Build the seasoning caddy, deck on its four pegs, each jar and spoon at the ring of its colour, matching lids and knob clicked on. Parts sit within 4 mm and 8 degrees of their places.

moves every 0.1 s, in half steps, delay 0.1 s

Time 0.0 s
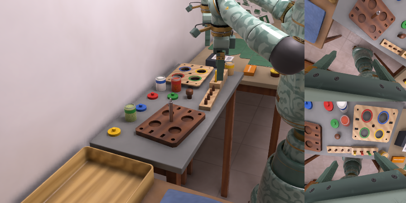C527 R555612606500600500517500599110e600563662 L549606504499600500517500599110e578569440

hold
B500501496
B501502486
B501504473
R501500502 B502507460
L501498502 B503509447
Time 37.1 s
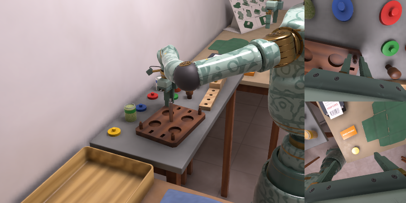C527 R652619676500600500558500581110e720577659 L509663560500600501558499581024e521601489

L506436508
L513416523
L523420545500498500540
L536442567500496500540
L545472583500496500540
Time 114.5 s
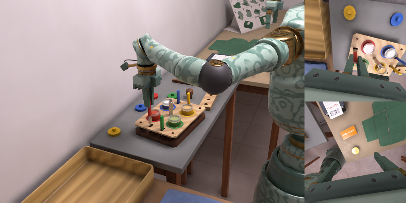C527 R652619676500600500558500581110e720576659 L488638512499600501559500581013e536589457

L500526500
L500538500
L502546499501500502500
L502540499
L501528497
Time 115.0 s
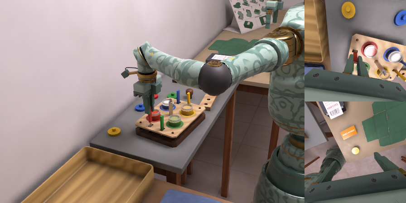C527 R652619676500600500558500581110e721576659 L488647512499600501558500581013e536590456

L500514500
L500504500
hold
hold
L500500500500500500513
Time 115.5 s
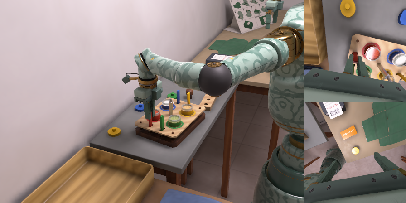C527 R652619676500600500558500581110e720576659 L488650512499600501558500581013e536590456

hold
hold
hold
L500484500
L500460500
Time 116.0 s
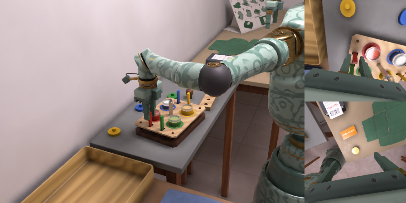C527 R652619676500600500558500581110e721576659 L488649512499600501558500581026e536590456

L488438503
L467424508
L443450512
L425504517
L414550520
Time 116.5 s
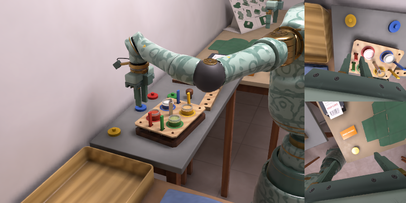C527 R652619676500600500558500581110e721576659 L477637514499600501559499581026e530590465

L416570519501500502500
L422576517
L422578517
L430570514
L445554511
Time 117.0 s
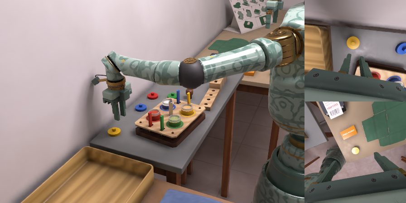C527 R652619676500600500558500581110e721576659 L456656520500600502558498581026e521597486

L467534505
L486514500
hold
hold
hold
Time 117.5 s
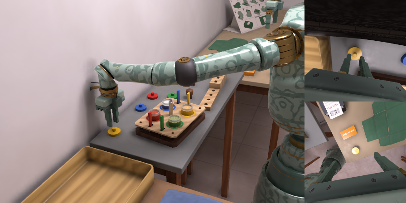C527 R652619676500600500558500581110e720576659 L452660520499600502558499581026e520599493

L500520500499500503500
L502536499
L501536497
L499524498
L500512500
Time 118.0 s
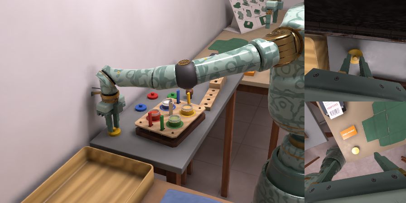C527 R652619676500600500558500581110e721576659 L452667520498600502558500581026e520602494

hold
hold
L502500499500500500481
hold
hold
hold
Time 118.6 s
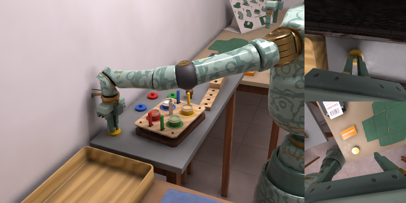C527 R652619676500600500558500581110e721576659 L452668520497600502558500581014e520603494

L500496500
L502476499e500482490
L508452502
L526430502
L545418506
L564422509
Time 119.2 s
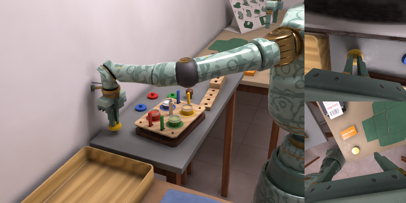C527 R652619676500600500558500581110e720576659 L455657521497600502558501581014e522596484

L579434514
L589448514
L594456513
L598460516
L598462516
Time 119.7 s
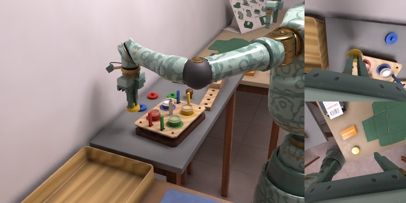C527 R652619676500600500558500581110e720576659 L477641524496600502558501581014e528591468

L598462516
L598462516
L598462516
L599466517
L600480519
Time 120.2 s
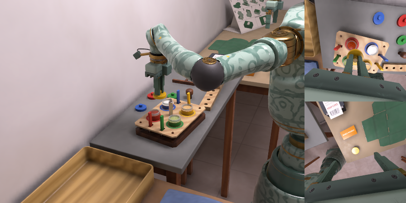C527 R652619676500600500558500581110e720576659 L504632528497600502559501581014e533588461

L596500517
L581534513
L560564510
L533566506
L514550503
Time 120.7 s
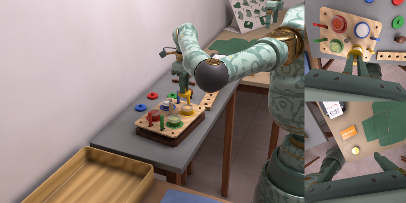C527 R652619676500600500558500581110e720576659 L524639531497600501558501581014e534589459

L504528499
hold
hold
hold
L500506500
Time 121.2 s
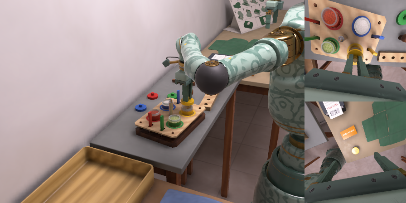C527 R652619676500600500558500581110e721576659 L525645531498600501558500581014e534590459

L500514500
L500518500
L499520498
L500522500
L500522500
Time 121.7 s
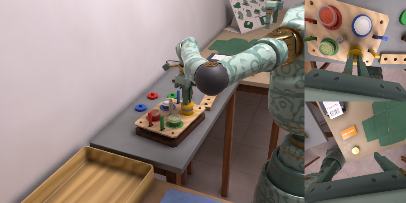C527 R652619676500600500558500581110e721576659 L525650532498600501558500581014e534591459

L500520500
L502520499
hold
L502520499501500497500
hold
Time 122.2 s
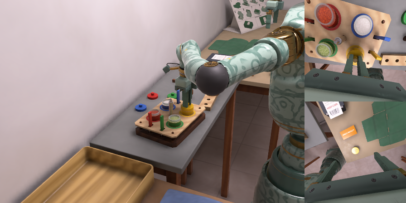C527 R652619676500600500558500581110e720576659 L525651532497600502559500581014e534591459

hold
L502508499
L502496499
L500494500
hold
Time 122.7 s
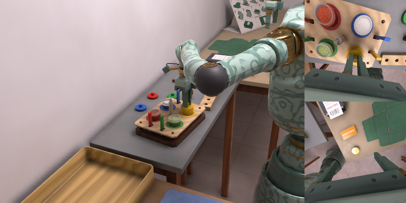C527 R651619676500600500558500581110e721576659 L525651532498600502559500581014e534591459

L502496499
hold
hold
L500502500
L500506500500500500512
hold
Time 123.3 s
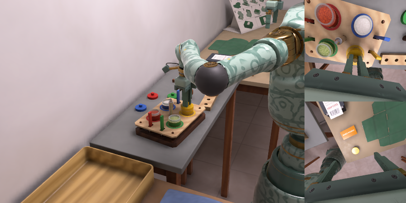C527 R652619676500600500558500581110e721576659 L525651532498600502559499581014e534591459

hold
hold
L502498499
L500478500
L498454508
L496434529
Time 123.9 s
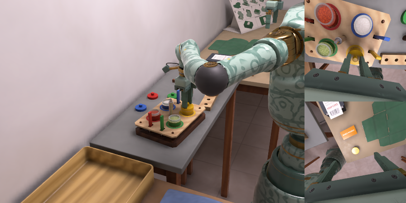C527 R652619676500600500558500581110e720576659 L525648532498600502559499581026e534590459

L490430553e464488554
L485454578e453488580
L482482594e450492594
L482506602499500498500
L481518600
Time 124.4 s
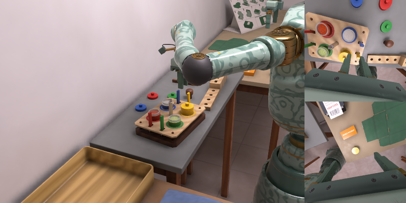C527 R652619676500600500558500581110e720576659 L521637550499600502559500581026e523589480

L481526600
L483530599
L482536597
L483548592
L486564579500500500500
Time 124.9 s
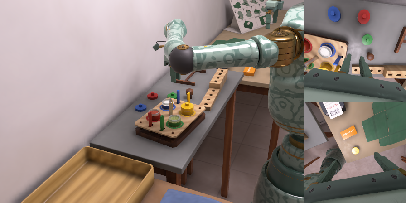C527 R652619676500600500558500581110e720576659 L516644577500600501559500581026e518593506

L488574561
L493568536
L497554517
L499532503
hold
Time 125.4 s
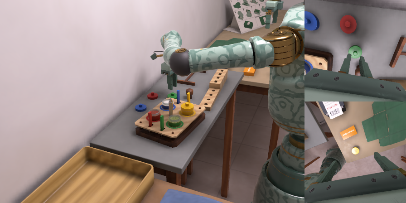C527 R652619676500600500558500581110e720576659 L514660588500600500559500581026e520601516

hold
L500500500
L500502500
L500518500
L501532497
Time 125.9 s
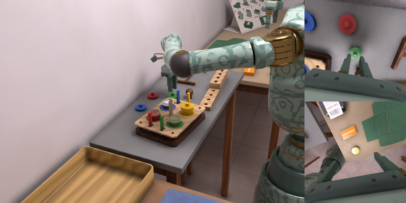C527 R652619676500600500558500581110e721576659 L514662588499600501558500581026e520602516

L501534497
L500526500
L500512500
hold
hold
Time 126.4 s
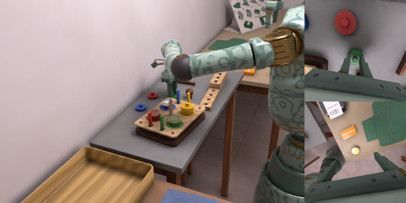C527 R652619676500600500558500581110e721576659 L514668588500600501559500581026e521605516

L502500499500500500481
hold
hold
hold
L500494500
L499474498
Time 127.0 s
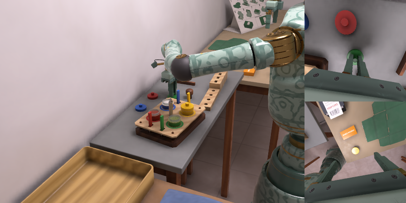C527 R652619676500600500558500581110e721576659 L514668588500600501559500581014e521605516

L499448496
L500420486
L501406473
L499406452
L497418432
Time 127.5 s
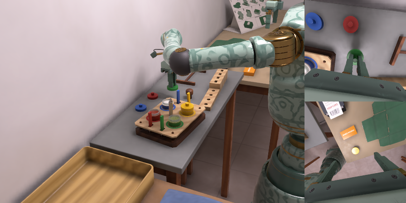C527 R652619676500600500558500581110e720576659 L514650584499600501559500581013e519594509

L497436415
L498454402
L497466393
L496474391
L496478391
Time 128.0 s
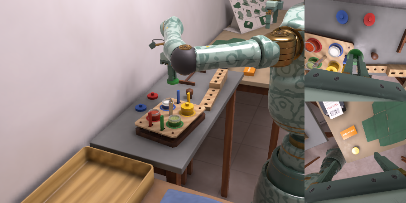C527 R652619676500600500558500581110e721576659 L513636560499600501559499581013e521588484

L496478391
L496476391
L497478389
L496488391
L497502393
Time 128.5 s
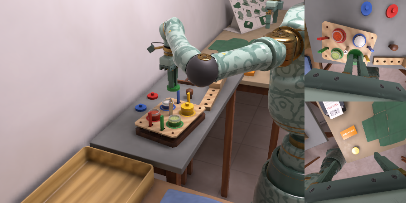C527 R652619676500600500558500581110e721576659 L512631531499600501559499581013e534588460

L496532406
L497558425
L498564455
L499552481
L499530496
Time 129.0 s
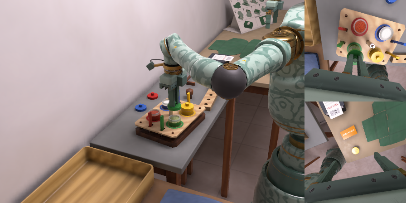C527 R652619676500600500558500581110e721576659 L511642512499600501559500581013e545589448

hold
hold
hold
L502506499
L502514499
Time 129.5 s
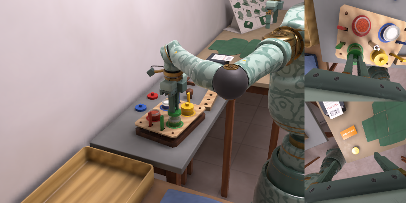C527 R652619676500600500558500581110e720576659 L511645512499600501559500581013e545589447

L500518500
L500520500502500499500
L500522500
L502522499
L502522499
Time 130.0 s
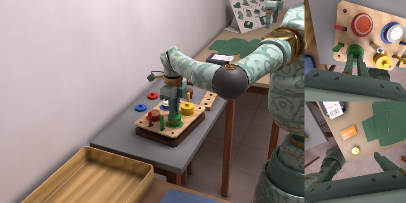C527 R652619676500600500558500581110e720576659 L511651512500600501559499581013e545589448

L502520499
hold
L502520499
hold
hold
L502506499
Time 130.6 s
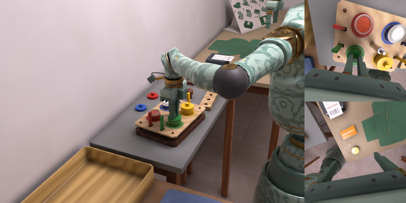C527 R652619676500600500558500581110e720576659 L511651512499600501559500581013e545589448

L502496499
L502494499
hold
hold
hold
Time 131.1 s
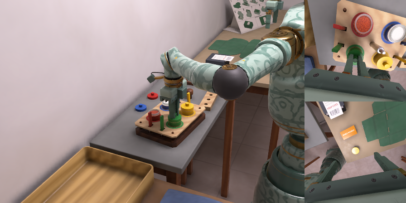C527 R652619676500600500558500581110e721576659 L511650512500600501559499581013e545589448

L500502500
L500504500500500500512
hold
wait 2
L501498502
L501478502
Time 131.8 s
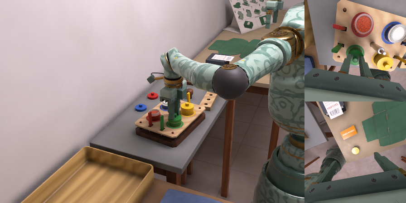C527 R652619676500600500558500581110e721576659 L511651512500600501559499581026e545589448

L499452506
L495428521
L489422541
L481444568
L476476589
